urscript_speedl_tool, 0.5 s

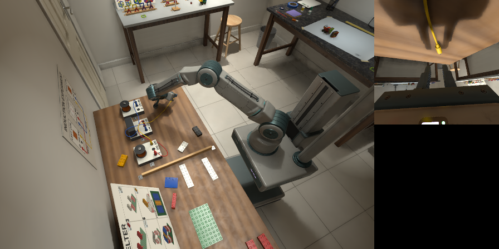R -90 901 879, 43 67 61, -82 1 57, 26. Base. Camera 957, 0 82 58, 100 0 0

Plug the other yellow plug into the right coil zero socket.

speedl(in_tool([0.081, 0.016, 0.033, -0.18, 0.00, -0.17]), a=5)
rq_move(195)
set_base([0.000, 0.000, 0.000])
